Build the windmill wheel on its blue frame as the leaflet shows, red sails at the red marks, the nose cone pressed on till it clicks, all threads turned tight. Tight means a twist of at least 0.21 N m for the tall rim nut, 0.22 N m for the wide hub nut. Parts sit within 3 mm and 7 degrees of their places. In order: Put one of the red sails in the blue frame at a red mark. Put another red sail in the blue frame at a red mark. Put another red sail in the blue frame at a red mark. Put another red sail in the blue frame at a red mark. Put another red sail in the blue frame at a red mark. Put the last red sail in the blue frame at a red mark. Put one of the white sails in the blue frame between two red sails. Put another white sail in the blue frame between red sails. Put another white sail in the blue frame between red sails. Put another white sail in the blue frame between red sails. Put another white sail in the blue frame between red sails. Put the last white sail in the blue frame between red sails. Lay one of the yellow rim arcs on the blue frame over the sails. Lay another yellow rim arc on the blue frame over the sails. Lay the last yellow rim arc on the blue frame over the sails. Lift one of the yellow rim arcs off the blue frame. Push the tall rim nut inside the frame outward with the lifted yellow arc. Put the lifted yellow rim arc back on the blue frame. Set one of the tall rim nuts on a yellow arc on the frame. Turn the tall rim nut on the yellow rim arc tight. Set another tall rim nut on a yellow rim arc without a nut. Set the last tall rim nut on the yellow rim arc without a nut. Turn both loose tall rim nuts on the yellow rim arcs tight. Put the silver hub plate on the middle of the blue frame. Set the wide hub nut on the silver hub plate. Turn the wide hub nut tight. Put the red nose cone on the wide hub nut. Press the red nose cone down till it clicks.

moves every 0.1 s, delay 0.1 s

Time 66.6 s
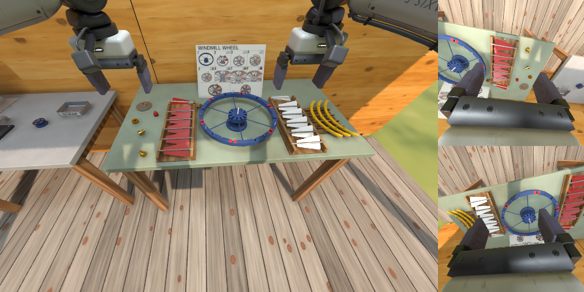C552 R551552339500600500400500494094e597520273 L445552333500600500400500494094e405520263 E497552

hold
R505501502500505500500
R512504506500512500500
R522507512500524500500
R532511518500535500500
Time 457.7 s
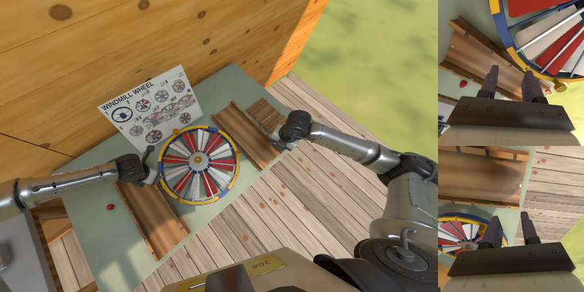C569 R565655309499600500583501444037e636607268 L426667274500600500595500468045e371576234 E485569

L441500471499476500500e478500436
L442503471499476500500
L446507474500477500500
L452515477500480500500
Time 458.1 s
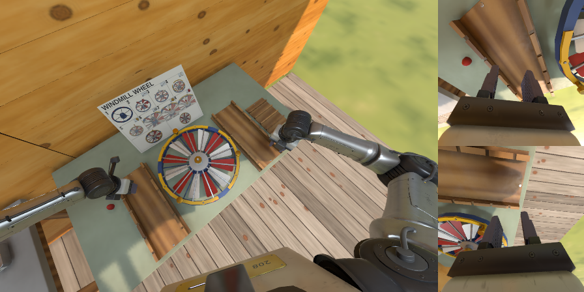C569 R565655309499600500583501444037e636607268 L400668261500600500600500507045e360575204 E485569

L458523479500483501500
L462530481500484501500
L465534483500485500500
L467535484500486500500
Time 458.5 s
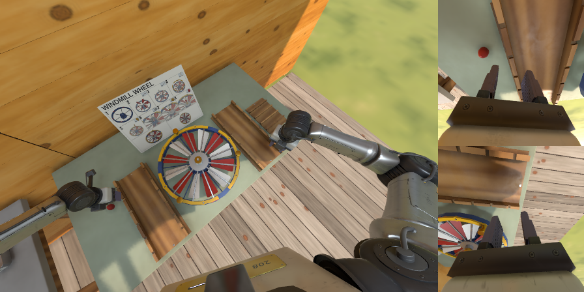C569 R565655309500600500583500444037e636607268 L384676253500600500596500529045e360577196 E485569

L469533485500487500500
L474527487500489501500
L481519491500492501500
L489511495500496500500
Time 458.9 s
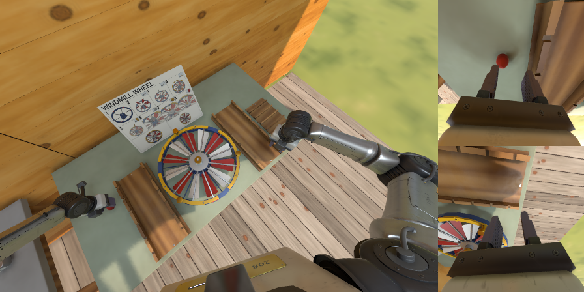C569 R565655309500600500583500444037e636607268 L372690247500600500589500546045e360581196 E485569

hold
L499501500
hold
L500500500
L500505500
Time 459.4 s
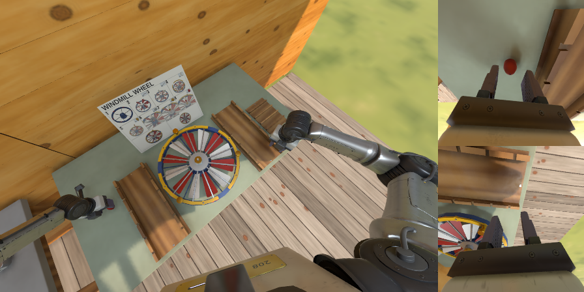C569 R565655309500600500583500444037e636607268 L369692246500600500587500549045e360582196 E485569

L499513499
L500520499
L500521499
L500516500
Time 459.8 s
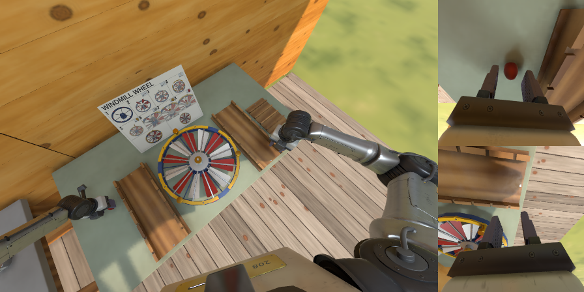C569 R565655309500600500583500444037e636607268 L369698245500600500587500549045e361585200 E485569

hold
hold
hold
L500500500500499500460
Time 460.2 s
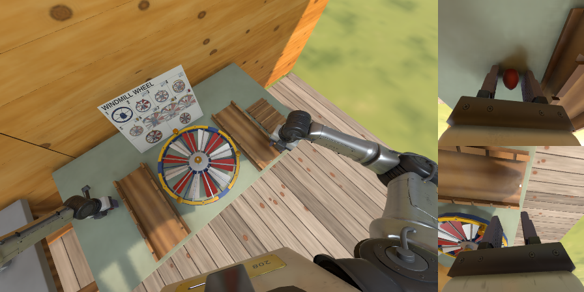C569 R565655309500600500583500444037e636607268 L369701245500600500587500549045e362587201 E485569

L500500500500499500460
L500500500500500500460
L500500500500500500460
hold
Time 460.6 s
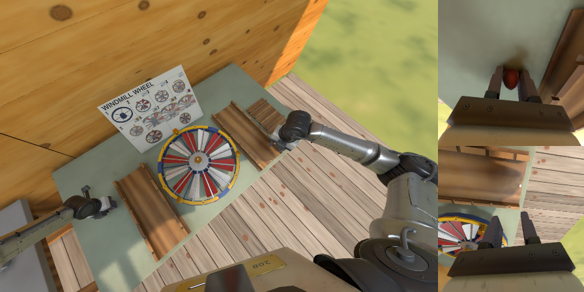C569 R565655309500600500583500444037e636607268 L369701245500600500587500549028e362587201 E485569

hold
L500497500
L500490500
L500479500
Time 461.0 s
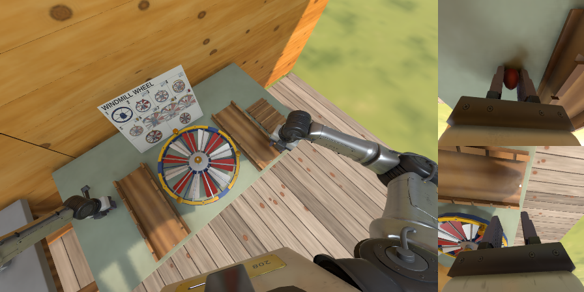C569 R565655309500600500583500444037e636607268 L369700245500600500587500549027e362586200 E485569

L499467500
L499459500
L499455500
L500453500
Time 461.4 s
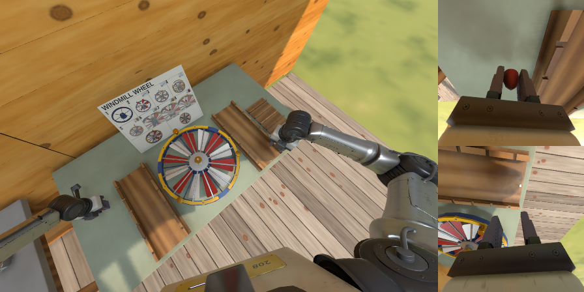C569 R565655309499600500583500444037e636607268 L369686245500600500587500550027e360580193 E485569

L500452500
L500453500
L500455500500501500500
L500462500
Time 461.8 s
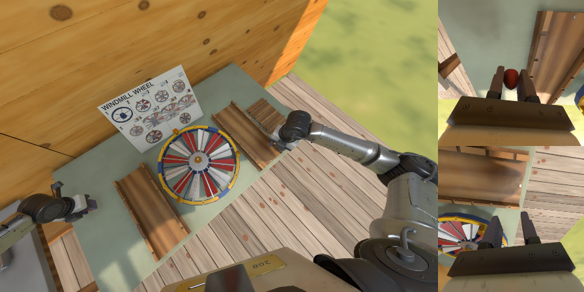C569 R565655309499600500583500444037e636607268 L369665245500600500587500549027e360572178 E485569

L500473500
L500485500
L501494501
L500498501
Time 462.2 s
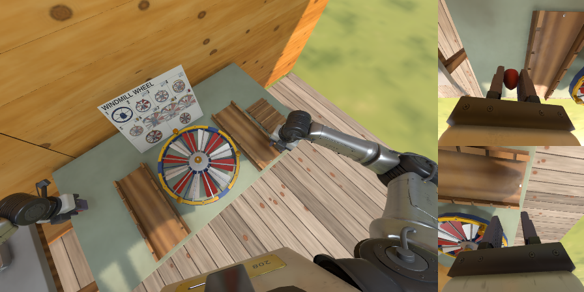C569 R565655309500600500583500444037e636607268 L369657245500600500587500549027e360571175 E485569

hold
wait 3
L500500500500499500500
L501500501500498500500
L501499503500497500500
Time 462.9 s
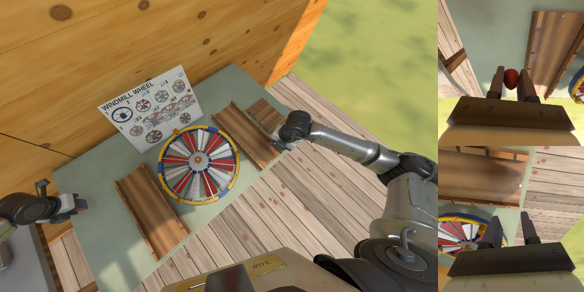C569 R565655309500600500583500444037e636607268 L369657245500600500587500550027e360571175 E485569

L501497505500495500500
L501496506500493500500
L502496507500491500500
L503496509500490500500
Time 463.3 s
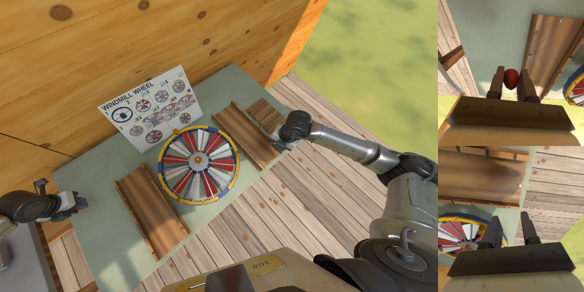C569 R565655309500600500583500444037e636607268 L369656247500600500583500555027e360571176 E485569

L504495511500488500500e500504507
L504495512500487500500e500506508
Re500502499 L505495512500485500500e500507507
L506495513500483500500e500506508
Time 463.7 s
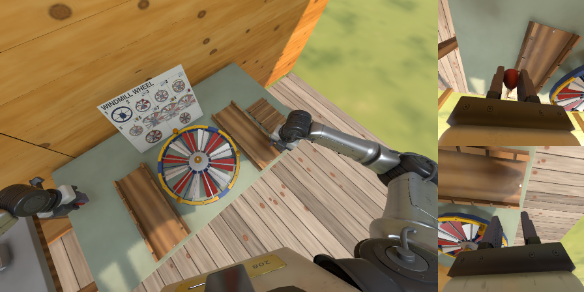C569 R565654309500600500583500444037e636606268 L371653252500600500572500570027e360572179 E485569

L507496513500481500500e500507509
L508495515500480500500e500509508
L508495514500479500500e501513509
L509496513500477500500e501514507
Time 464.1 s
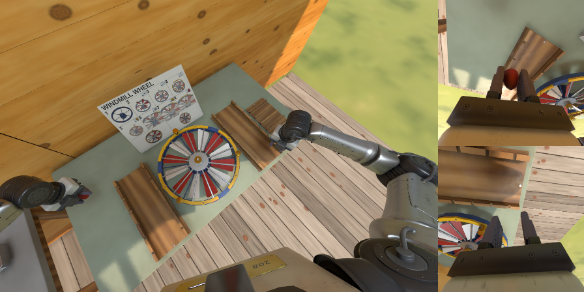C569 R565655309500600500583500444037e636607268 L374651257500600500550500587027e360576183 E485569

L509497511500475500500e502516507
L508496510500474500500e502516504
L507497509500473500500e503518504
L506497508500472500500e503518502
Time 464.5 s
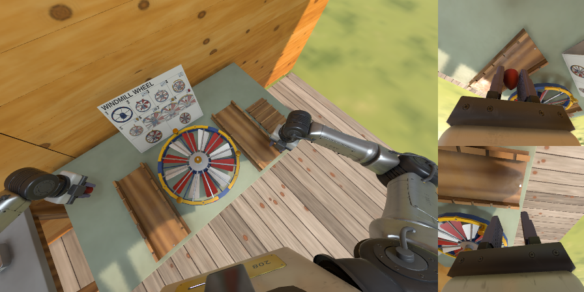C569 R565655309500600500583500444037e636607268 L377650261500600500521500598027e360581185 E485569

L504498505500471500500e504519500
L502498502500470500500e505520498
L500498500500469500500e505519495
L499498498500468500500e506520494
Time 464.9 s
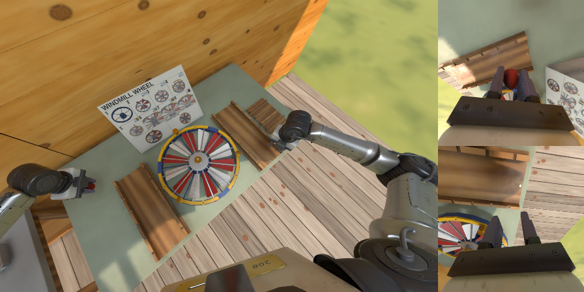C569 R565655309500600500583500444037e636607268 L378649264500600500475500597027e362591184 E485569

L496498495500467500500e506519491
L494499492500467500500e506516488
L492499490500468500500e507516487
L490499489500470501500e506512486
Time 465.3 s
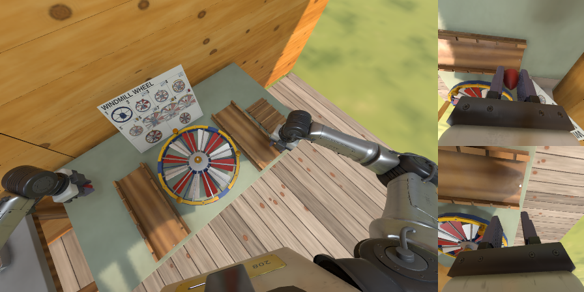C569 R565655309500600500583500444037e636607268 L377648261501600500434500575027e365597180 E485569

L489499487500471501500e506511485
L489499486500473500500e506509485
L489499486500475500500e505506485
L489499487499478500500e504504487
